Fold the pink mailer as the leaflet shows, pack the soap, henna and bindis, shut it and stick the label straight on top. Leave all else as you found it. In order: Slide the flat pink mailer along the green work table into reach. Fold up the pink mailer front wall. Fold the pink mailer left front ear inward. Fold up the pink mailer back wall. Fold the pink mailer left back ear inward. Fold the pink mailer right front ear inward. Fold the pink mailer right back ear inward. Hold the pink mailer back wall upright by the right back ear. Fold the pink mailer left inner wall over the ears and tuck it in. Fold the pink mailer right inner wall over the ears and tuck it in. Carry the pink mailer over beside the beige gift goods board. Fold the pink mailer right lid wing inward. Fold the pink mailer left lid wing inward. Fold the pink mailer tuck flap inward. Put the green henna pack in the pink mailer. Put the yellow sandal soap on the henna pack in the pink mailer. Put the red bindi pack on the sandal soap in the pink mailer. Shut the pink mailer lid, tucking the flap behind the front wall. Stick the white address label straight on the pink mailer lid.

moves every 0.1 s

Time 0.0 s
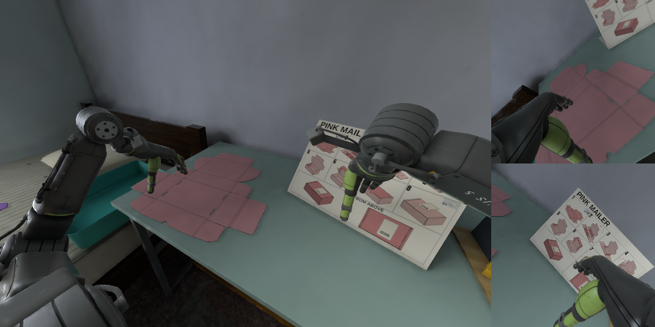C530 R559572327500600500554500584096t515488623i521606624m504606625r487607622l472604602e601547257 L441579358501600500446500416096t515512623i521394624m504394625r487393622l472396602e393587302 E533530

R500499499 L500499499
R501498499 L501497499
R501494499e499495501 L501494499e500495500
R501489499e500489500 L501489499e500491499
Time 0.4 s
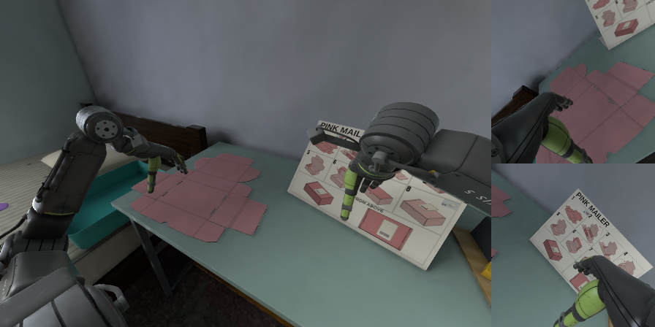C531 R559572327500600500554500584096t515488623i521606624m504606625r487607622l472604602e601548257 L441579358501600500446500416096t515512623i521394624m504394625r487393622l472396602e393587302 E533530

R500484499e499484501 L500484499e500486499
R500480498e499481501 L500479499e500482500
R500476499e499478501 L500475499e500478501
R501472499e498475501 L501472498e499474501
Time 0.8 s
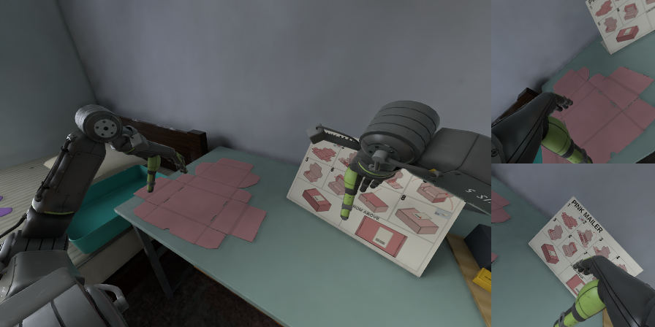C530 R559571327500600500554500584096t515488623i521606624m504606625r487607622l472604602e601548257 L441578358501600500446500416096t515512623i521394624m504394625r487393622l472396602e393587302 E533530

R501474499e499477501 L501474498e500477501
R500476498e499477501 L500476499e500479500
R500478498e499478500 L500478499e500480500
R500481499e500481500 L500481499e500482499
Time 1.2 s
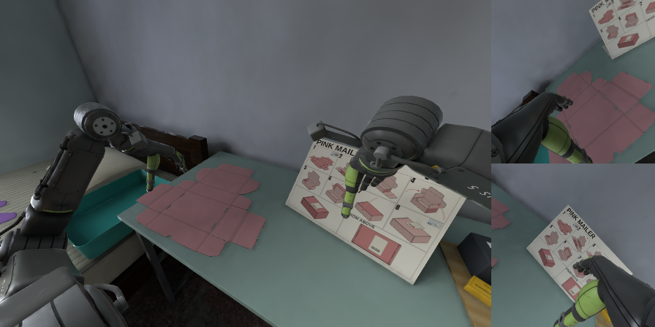C531 R559570327500600500554500584096t515488623i521606624m504606625r487607622l472604602e600547257 L441577358501600500446500416096t515512623i521394624m504394625r487393622l472396602e392586302 E533530

R501481499e500481501 L500480499e500482499
R501479499e499479501 L501478499e500480500
R501479498e499480501 L501478498e500480500
R500478498e499480501 L500478498e500480500
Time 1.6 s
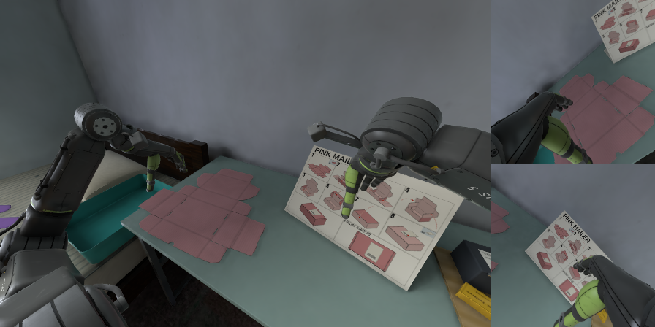C531 R559571327500600500554500584096t515488623i521606624m504606625r487607622l472604602e600546257 L441578358501600500446500416096t515512623i521394624m504394625r487393622l472396602e392585302 E533530

R500478498e499479501 L500478499e500480500
R500480499e499480501 L500480499e500481500
R500481499e499481501 L501481498e500483500
R500481498e499482501 L501480498e500483500
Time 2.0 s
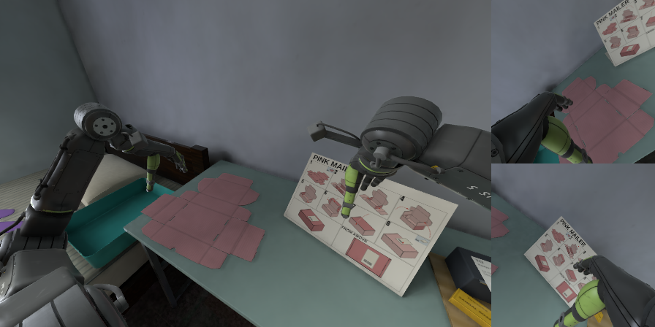C531 R559570327500600500554500584096t515488623i521606624m504606625r487607622l472604602e600547257 L441577358501600500446500416096t515512623i521394624m504394625r487393622l472396602e392586302 E533530

R500481498e500482501 L500480498e500483500
R501480498e500481501 L500480499e500482499
R501478498e499479501 L500479499e500480499
R500478499e499478501 L501477498e500479500
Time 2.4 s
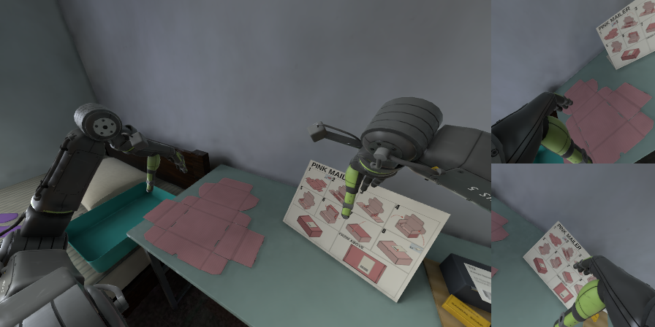C531 R559571326500600500554500584096t515488623i521606624m504606625r487607622l472604602e600547256 L441578358501600500446500416096t515512623i521394624m504394625r487393622l472396602e392586302 E533530

R500479499e499479501 L501478498e500480500
R500479498e499480501 L500478498e500480500
R501479498e499480501 L500479499e500481499
R501481498e500481501 L500481498e501483499
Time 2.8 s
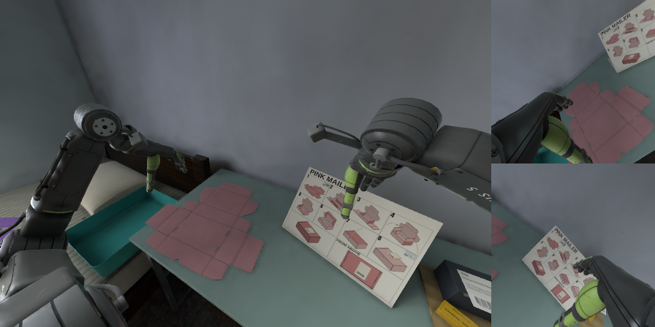C531 R559571326500600500554500584096t515488623i521606624m504606625r487607622l472604602e600546256 L441578358501600500446500416096t515512623i521394624m504394625r487393622l472396602e392585302 E533530

R500485498e500483501 L501485498e501486498
R500491498e500490501 L501490498e500491498
hold
hold
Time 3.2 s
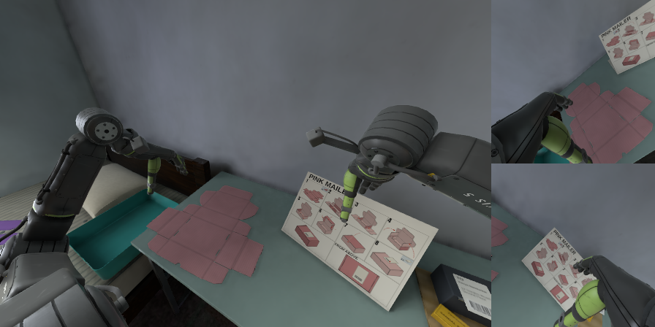C531 R558573326500600500554500584096t515488623i521606624m504606625r487607622l472604602e601548256 L441580358501600500446500416096t515512623i521394624m504394625r487393622l472396602e392587301 E533530

hold
hold
hold
E499501
E484511
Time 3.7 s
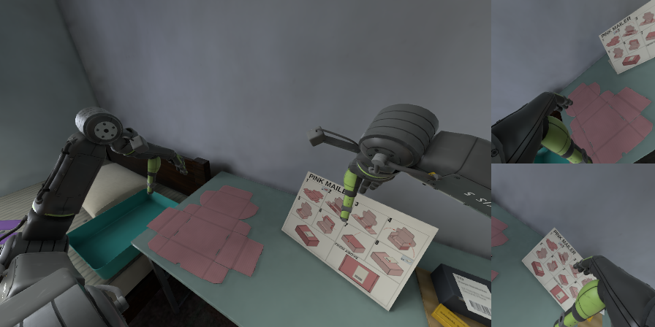C531 R558573326500600500554500584096t515488623i521606624m504606625r487607622l472604602e601547256 L441580358501600500446500416096t515512623i521394624m504394625r487393622l472396602e393587301 E533530

E455531
E422554
E400570
E396572
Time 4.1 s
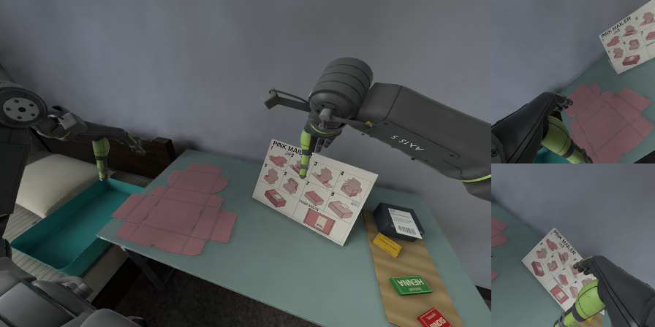C541 R530568339500600500530500595096t515488623i521606624m504606625r487607622l472604602e589543283 L408575339501600500469500405096t515512623i521394624m504394625r487393622l472396602e377583272 E518541

R501498499 E413560
E446537
hold
hold
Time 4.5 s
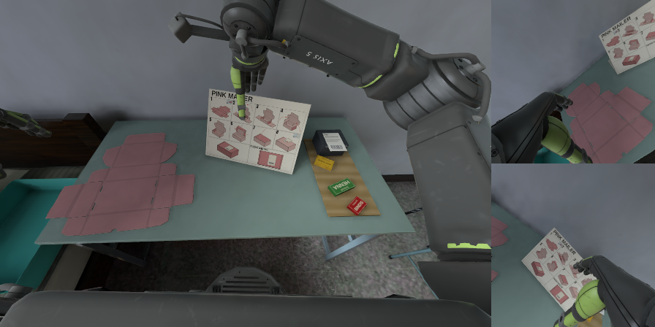C553 R496564346500600500501500600096t515488623i521606624m504606625r487607622l472604602e569538309 L380571310501600500499500400096t515512623i521394624m504394625r487393622l472396602e369578237 E501552

hold
hold
hold
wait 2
B498504500
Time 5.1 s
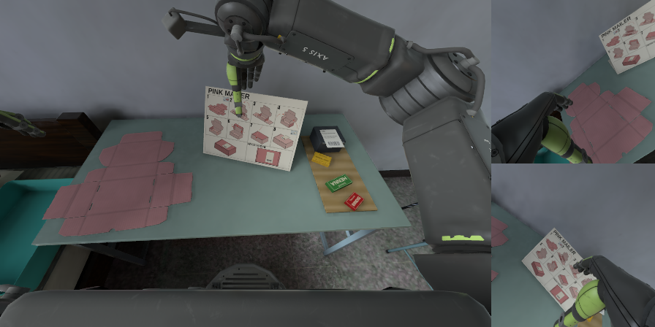C553 R495564346500600500500500600096t515488623i521606624m504606625r487607622l472604602e568538310 L379571309501600500500500400096t515512623i521394624m504394625r487393622l472396602e369578236 E500553

B496511501
L499499498 B493519502
B490527503
B487534503
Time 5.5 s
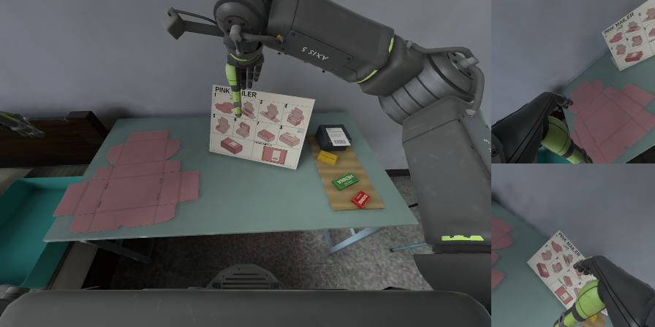C553 R495564346500600500500500600096t515488623i521606624m504606625r487607622l472604602e569538310 L378570309500600500500500400096t515512623i521394624m504394625r487393622l472396602e369578236 E500553

B485539504
B483544505
B481549505
B480552505
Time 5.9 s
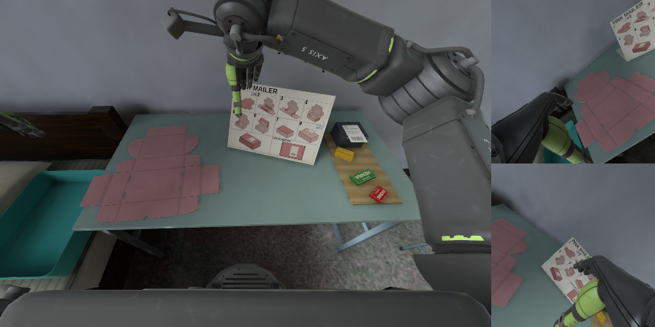C553 R495564346500600500500500600096t515488623i521606624m504606625r487607622l472604602e570538311 L378571309501600500500500400096t515512623i521394624m504394625r487393622l472396602e371578237 E500553

B479555506
B478557506
B478558506
B478557506
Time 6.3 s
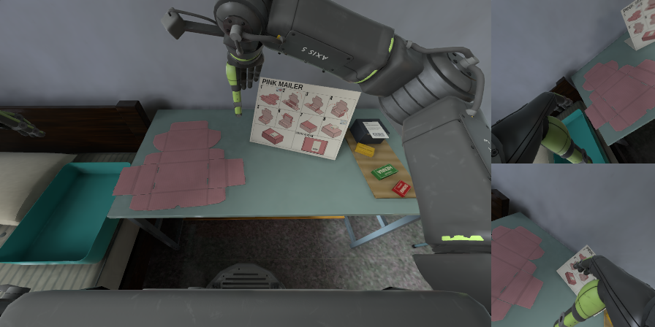C553 R495564346501600500500500600096t515488623i521606624m504606625r487607622l472604602e572538311 L379571309501600500500500400096t515512623i521394624m504394625r487393622l472396602e372578237 E500553

B479556506
B480554505
B481551505
B482547505
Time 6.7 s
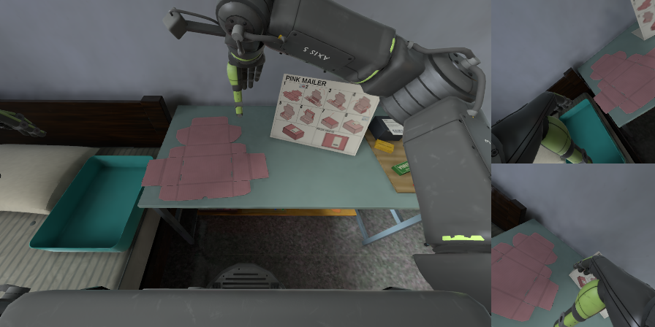C553 R495564346501600500500500600096t515488623i521606624m504606625r487607622l472604602e572538311 L379571310501600500500500400096t515512623i521394624m504394625r487393622l472396602e372578237 E500553

B484542504
B486536503
B489529503
B491522503
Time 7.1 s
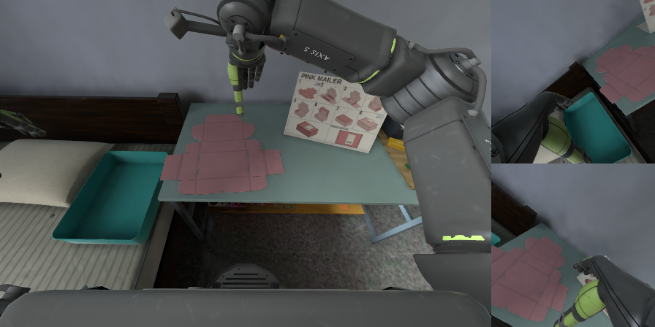C553 R496563347501600500500500600096t515488623i521606624m504606625r487607622l472604602e571539311 L380571310501600500500500400096t515512623i521394624m504394625r487393622l472396602e371578237 E500553

B494515502
B497508500
hold
hold
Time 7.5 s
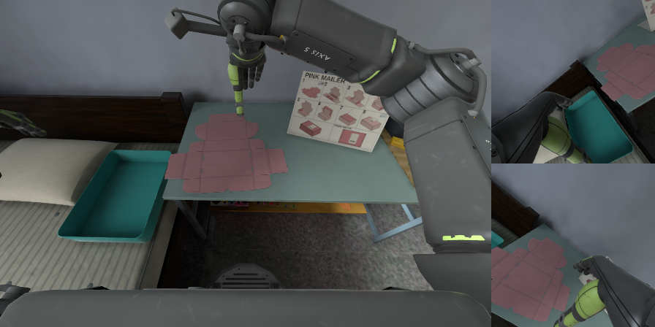C553 R496564347500600500500500600096t515488623i521606624m504606625r487607622l472604602e569539310 L379571310501600500499500400096t515512623i521394624m504394625r487393622l472396602e369577236 E500553

hold
hold
hold
hold
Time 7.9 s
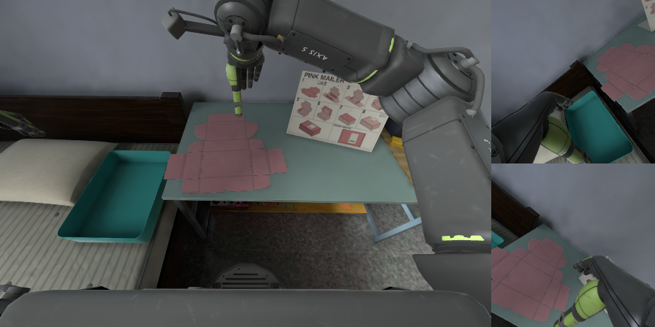C553 R495564346500600500500500600096t515488623i521606624m504606625r487607622l472604602e568538310 L379571309501600500499500400096t515512623i521394624m504394625r487393622l472396602e369578236 E500553

hold
hold
hold
L502498499
